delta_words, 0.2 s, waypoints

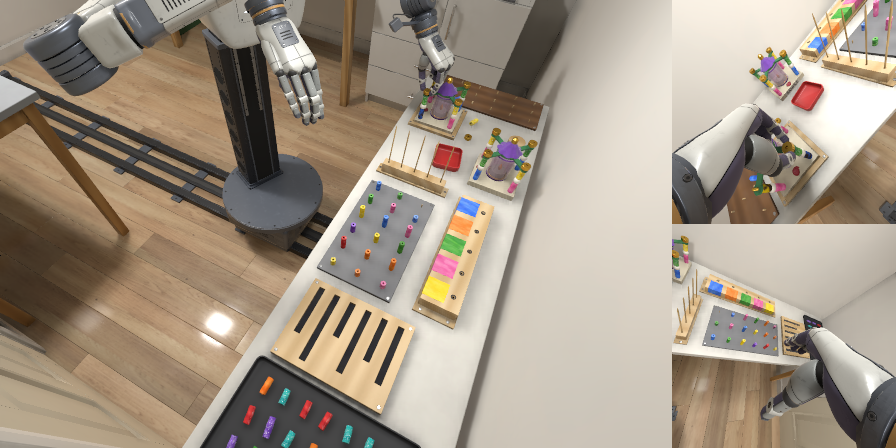R -54 428 601, 0 100 0, 61 0 -79, 96, tips 15 -12 123, 21 106 124, 4 106 125, -13 107 122, -28 104 102. L 281 599 902, -1 100 0, -68 0 73, 7, tips 15 -32 124, 15 -62 126, 7 -45 63, -10 -43 56, -22 -42 51. Base. Camera 1517, 3 81 58, 100 -4 0

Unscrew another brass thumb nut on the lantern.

R right 0 L right 1 near 1 ccw 28 close 7t502483495i503517494r500500500l501501500 B500500500
